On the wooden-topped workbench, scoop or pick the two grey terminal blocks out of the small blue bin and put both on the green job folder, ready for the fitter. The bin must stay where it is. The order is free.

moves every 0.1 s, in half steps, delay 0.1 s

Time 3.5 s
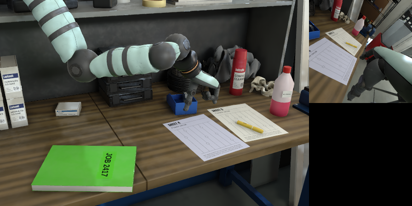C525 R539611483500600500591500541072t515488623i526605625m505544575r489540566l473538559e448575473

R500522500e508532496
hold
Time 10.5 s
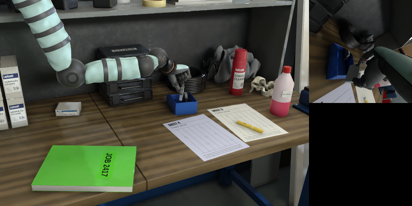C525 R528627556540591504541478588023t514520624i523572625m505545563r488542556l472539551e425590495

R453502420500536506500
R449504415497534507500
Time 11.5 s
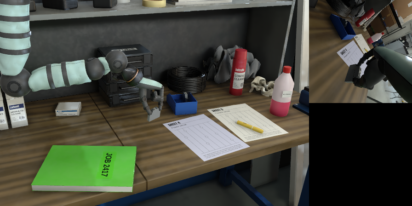C525 R500628510522595478584493554023t514520624i523572625m505545563r488542556l472539551e388592486

R448504406485520507500
R448506406485520505500
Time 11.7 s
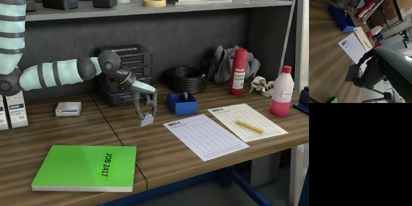C525 R493628500517594472588498547023t514520624i523572625m505545563r488542556l472539551e382591485

R447506403488524504500
R448504404489528500500
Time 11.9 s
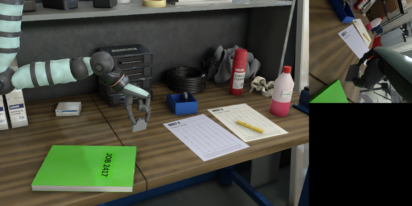C525 R486628487512593465592503538023t514520624i523572625m505545563r488542556l472539551e374588485

R447506408488530498500
R449506413489532496500
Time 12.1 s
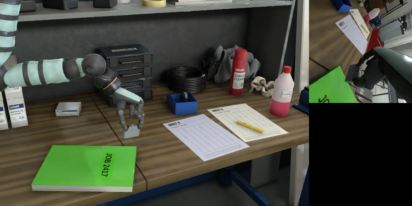C525 R480629477508592461596503527023t514520624i523572625m505545563r488542556l472539551e368587486

R457510420492534493500
R463516428493534489500
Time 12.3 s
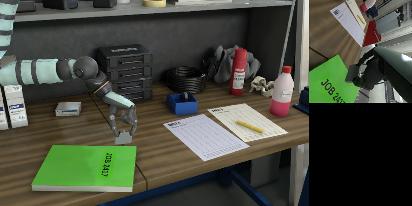C525 R475629470505591458598503518023t514520624i523571625m505545563r488542556l472539551e366586486

R469526441493532489500
R474536454493530489500
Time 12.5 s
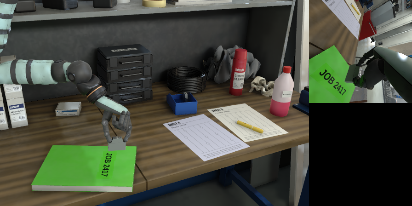C525 R470631460503590456600498502023t514520624i523571625m505545563r488542556l472539551e361583488

R486542469495520492500
R491544484497510497500
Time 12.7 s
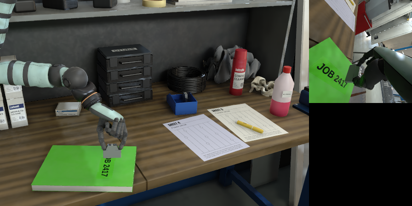C525 R468634457502589454600495494023t514520624i523571625m505545563r488542556l472539551e361583487

R498536495
R500526500
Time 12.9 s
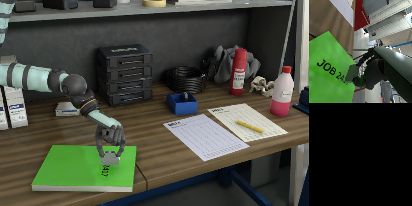C525 R466639455501588453599493489023t514520624i523571625m505545563r488542556l472539551e360583488

R499514502
hold
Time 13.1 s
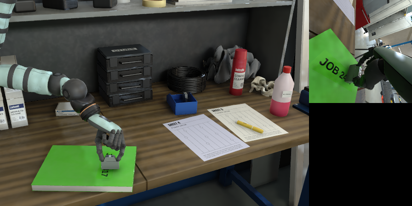C525 R466642455501588453599493489023t514520624i523571625m505545563r488542556l472539551e361583488

R500502500
hold
Rr500501500l500501500
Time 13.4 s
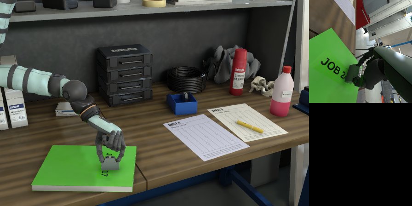C525 R467642455501588453599493489023t514520624i523571625m505545563r488543556l472540551e360583488

Rt502511498i499491498m500500502r500500502l500500502
Rt502503499i500499499m500499507r500498506l500499504
Rt501497500i500504500m500499507r500498507l501497506
Rt501496500i500505500m500500506l500498507
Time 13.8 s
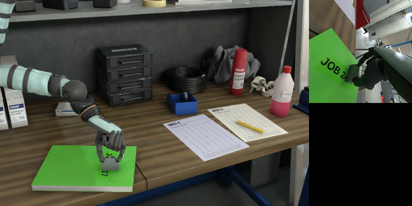C525 R466642455501588453599493489023t514520624i523572625m505544567r488541560l473539554e360583488

Rm500500506r500499505
R500496500t501496500i500504501m500500504
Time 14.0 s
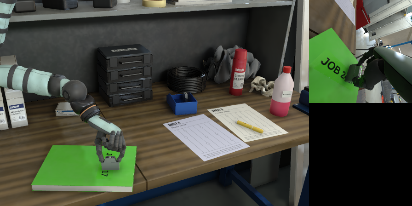C525 R466642455501588453599493489026t515518624i523575625m505544571r489541563l473537558e361583488

R500482500i500501500
R501464503t500499500i500499500
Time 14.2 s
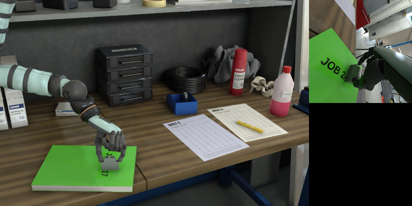C525 R466642455501588453599493489029t515516624i523577626m505544574r489540566l473537559e360583488

R507452511501492503500t500501500
R512448524502482507500
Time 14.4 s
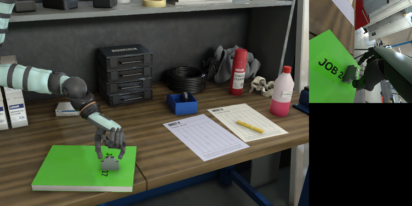C525 R467637455501588453599494490030t515515624i523576625m505544574r489540566l473537560e360583487

R519460539503474510500
R528476551504470512500
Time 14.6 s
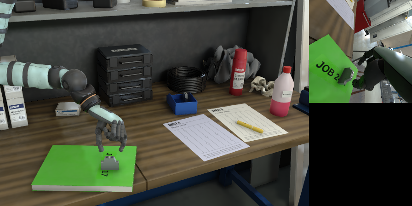C525 R468632459502589454600497498029t515516624i523576625m505544574r489540566l473537560e361583486

R532490563504468512500
R537496572505466510500
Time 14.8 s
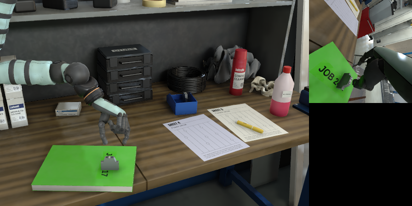C525 R471630463503589455600500507028t515517624i523576625m505544574r489540566l473537560e363584486

R539498579505466508500
R544498587506466507500
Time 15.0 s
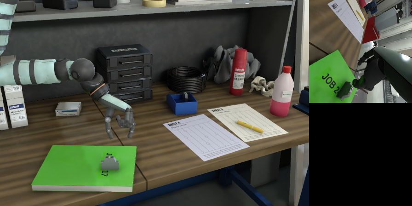C525 R476630473506590457597505523028t515517624i523576625m505544574r489540566l473537560e369586483

R547500592509468504500
R546500594510472502500
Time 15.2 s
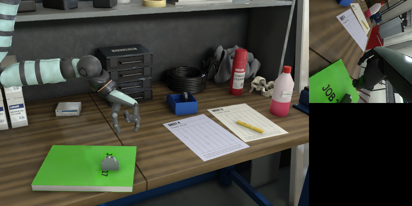C525 R481630483509591460593506536028t515517624i523576625m505544574r489540566l473537560e374588483

R545500596510476497500
R549498597510478495500
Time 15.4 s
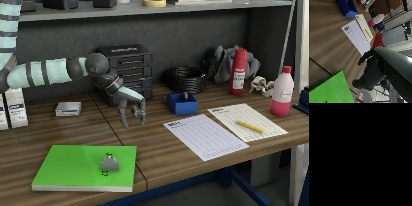C525 R486630493513593464589505545028t515517624i523576625m505544574r489540566l473537560e379590482

R548498595512480496500
R548500595513480494500
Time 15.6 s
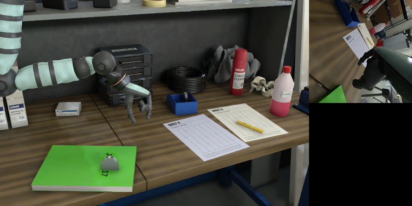C525 R490630501516593468586503551028t515517624i523576625m505544574r489540566l473537560e382590482

R545500596512480492500
R545500596512480492500
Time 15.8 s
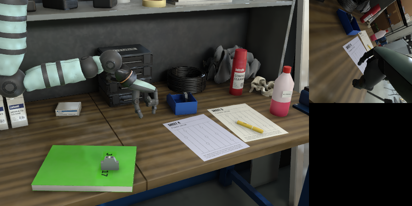C525 R497630514521594474581498559028t515517624i523576625m505544574r489540566l473537560e390592484

R548500595512478492500
R549500593512476492500
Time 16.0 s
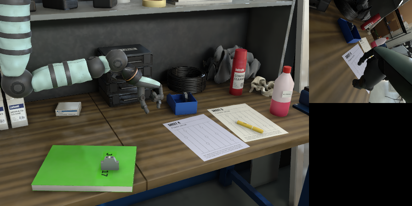C525 R503630525526594479576493565028t515517624i523576625m505544574r489540566l473537560e396593486

R548500595509474493500
R548500595507474492500
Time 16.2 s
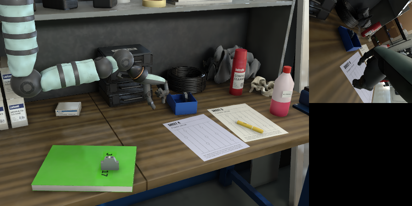C525 R508630535531594485569489571028t515517624i523576625m505544574r489540566l473537560e403593489

R549500593505472491500
R547502592505470493500
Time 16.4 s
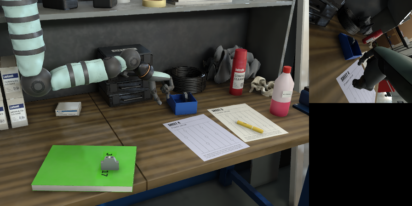C525 R512630543534594489563486576028t515517624i523576625m505544574r489540566l473537560e406593491

R549502593503466493500
R549500593501466492500
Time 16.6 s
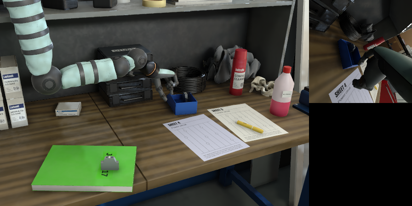C525 R519630556538592495551483584028t515517624i523576625m505544574r489540566l473537560e419592496

R546500588498466493500
R545502585496466492500
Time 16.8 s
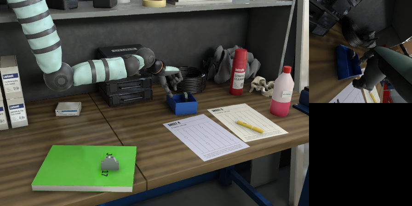C525 R524630567541591500539483590028t515517624i523576625m505544574r489540566l473537560e428589501

R543506580494466493500
R538508574492466493500
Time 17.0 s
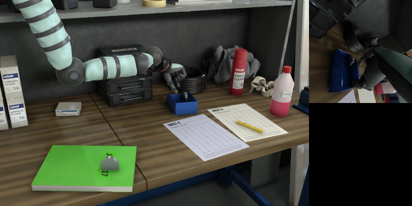C525 R529630576543590503527484595028t515517624i523576625m505544574r489540566l473537560e437585505

R535510566489466494500
R531514561489468494500
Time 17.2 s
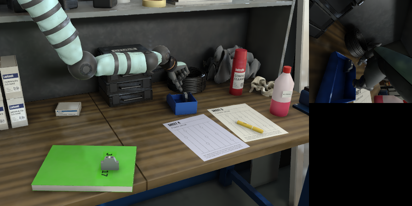C525 R533631584545589505514487598028t515517624i523576625m505544574r489540566l473537560e445580510

R527514553493476495500
R521514542494482498500
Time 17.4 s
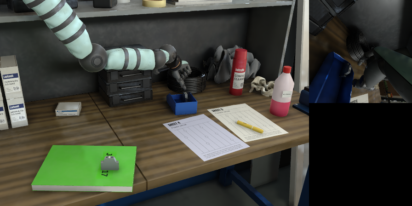C525 R537633591546588507502491600028t515517624i523576625m505544574r489540566l473537560e453575515

R511510523
hold
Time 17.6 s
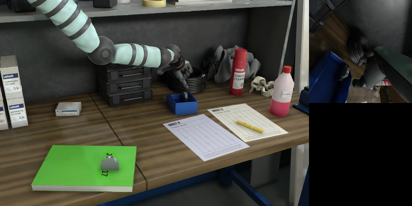C525 R539634595546588508496493600028t515517624i523576625m505544574r489540566l473537560e456571518

hold
R501500498500500500500
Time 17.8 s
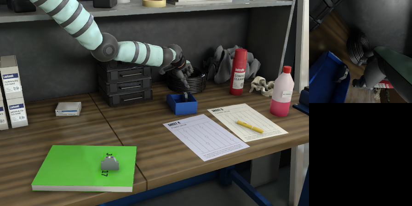C525 R539635595546588508496493600028t515517624i523576625m505544574r489540566l473537560e456571517

R500502500
R498520499
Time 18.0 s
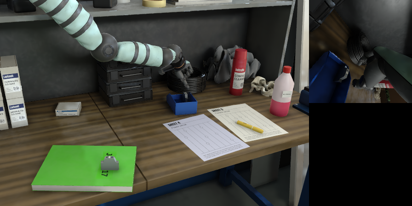C525 R539634595546588508496493600028t515517624i523576625m505544574r489540566l473537560e456571517

R496538500
R496544499
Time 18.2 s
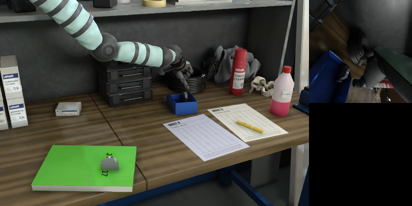C525 R539637595546588508496493600028t515517624i523576625m505544574r489540566l473537560e457571518

R498540499
R500534500
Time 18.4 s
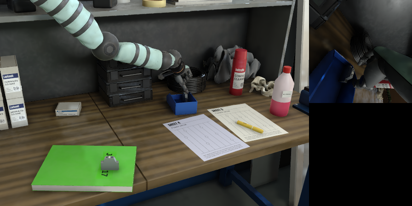C525 R538641595546588508496493600028t515517624i523576625m505544574r489540566l473537560e457570518

R500526500
R500514500
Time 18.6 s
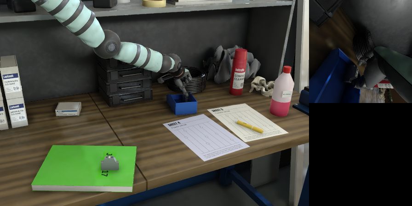C525 R538646595546588508496493600028t515517624i523576625m505544574r489540566l473537560e460568520

R500504500
hold
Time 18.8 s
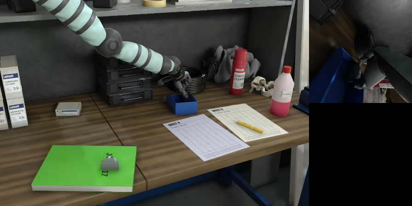C525 R538647595546588508496493600028t515517624i523576625m505544574r489540566l473537560e460567520

hold
hold
